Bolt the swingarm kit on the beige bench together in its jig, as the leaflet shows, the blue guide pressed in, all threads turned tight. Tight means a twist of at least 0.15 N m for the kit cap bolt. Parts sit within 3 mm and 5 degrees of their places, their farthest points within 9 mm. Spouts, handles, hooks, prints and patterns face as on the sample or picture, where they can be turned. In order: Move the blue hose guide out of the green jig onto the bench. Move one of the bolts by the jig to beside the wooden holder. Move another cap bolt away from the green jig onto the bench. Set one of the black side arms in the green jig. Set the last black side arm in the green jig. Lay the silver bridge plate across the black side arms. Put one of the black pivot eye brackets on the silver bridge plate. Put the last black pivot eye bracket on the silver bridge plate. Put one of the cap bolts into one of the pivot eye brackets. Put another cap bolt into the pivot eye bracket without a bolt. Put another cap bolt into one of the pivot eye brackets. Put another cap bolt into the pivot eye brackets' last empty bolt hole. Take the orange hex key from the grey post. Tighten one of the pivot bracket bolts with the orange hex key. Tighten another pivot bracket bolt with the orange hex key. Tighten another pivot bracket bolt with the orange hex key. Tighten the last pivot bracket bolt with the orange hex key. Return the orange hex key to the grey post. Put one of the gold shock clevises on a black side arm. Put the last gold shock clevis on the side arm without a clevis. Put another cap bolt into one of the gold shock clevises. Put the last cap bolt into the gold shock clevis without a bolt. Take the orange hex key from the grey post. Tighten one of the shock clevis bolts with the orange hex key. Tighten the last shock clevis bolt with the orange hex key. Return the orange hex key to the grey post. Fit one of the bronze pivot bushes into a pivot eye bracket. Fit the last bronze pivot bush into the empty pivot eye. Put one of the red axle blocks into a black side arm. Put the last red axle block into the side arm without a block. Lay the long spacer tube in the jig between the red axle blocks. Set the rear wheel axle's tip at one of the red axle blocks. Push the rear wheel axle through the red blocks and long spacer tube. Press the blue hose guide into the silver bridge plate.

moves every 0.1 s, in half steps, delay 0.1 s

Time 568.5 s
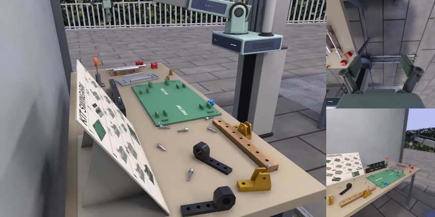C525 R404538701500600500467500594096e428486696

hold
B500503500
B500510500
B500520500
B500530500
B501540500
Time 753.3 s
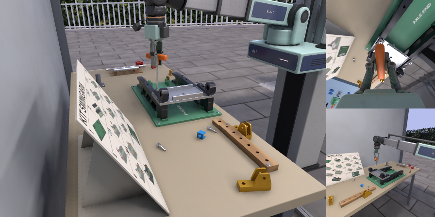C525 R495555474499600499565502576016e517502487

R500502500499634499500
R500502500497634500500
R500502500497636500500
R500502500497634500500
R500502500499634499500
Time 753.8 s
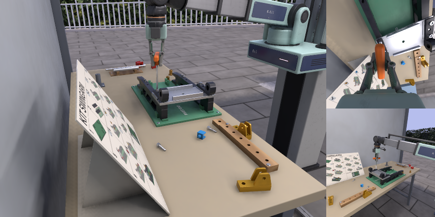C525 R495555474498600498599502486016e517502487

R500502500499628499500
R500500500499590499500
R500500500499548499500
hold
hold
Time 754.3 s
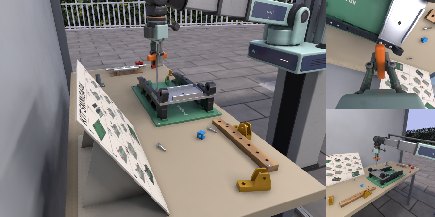C525 R495555474498600498567500426016e518502487

hold
R500500500500488500500
R500498500500478500500
R500492500500480500500
R500486500500482500500
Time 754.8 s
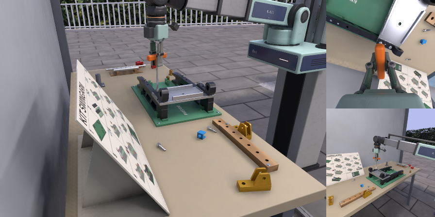C525 R495555474498600498572501430016e518502487

R500486500501452501500
R500492500501412501500
R500498500503380500500
R500500500503370500500
R500500500503366500500
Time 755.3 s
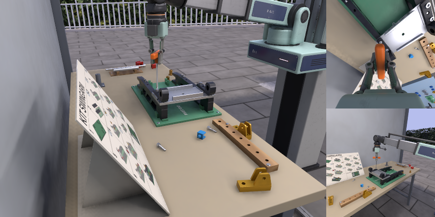C525 R495553474498600498597501477016e517500487

R500500500501366501500
R500500500501366501500
R500500500501366501500
R500500500504366501500
R500502500504366501500
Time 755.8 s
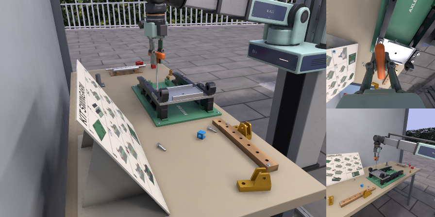C525 R495553474499600498572502570016e517500487

R500502500504366501500
R500502500503364500500
R500500500503364500500
R500500500503366500500
R500500500501366501500
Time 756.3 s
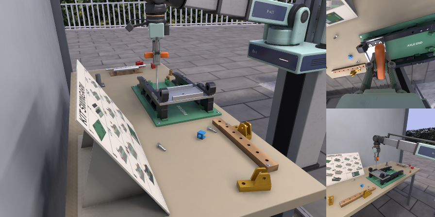C525 R495554474499600500479500598016e517501487

R500500500501366501500
R500500500501366501500
R500500500504366501500
R500500500504366501500
R500500500504364501500
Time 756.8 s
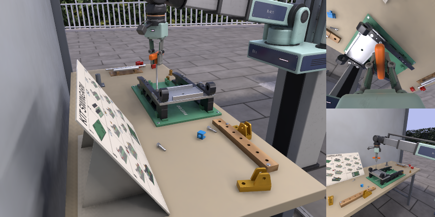C525 R495554474498600500406498535016e517501487

R500500500503364500500
R500502500501366501500
R500502500501366501500
R500500500501366501500
R500500500503366500500
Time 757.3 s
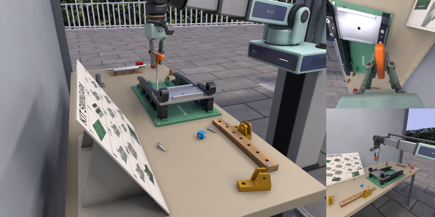C525 R495554474497600500420498440016e518501487

R500500500503372500500
R500502500501410501500
R500504500
R500506500500496500500
R500506500500524500500
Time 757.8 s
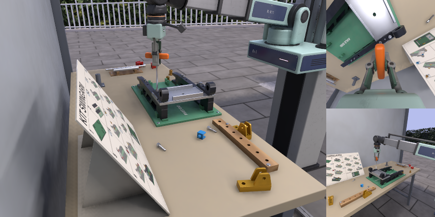C525 R495554474497600499477498403016e518501487

R500506500499564499500
R500502500497598500500
R500502500497624500500
R500502500499632499500
R500502500499634499500
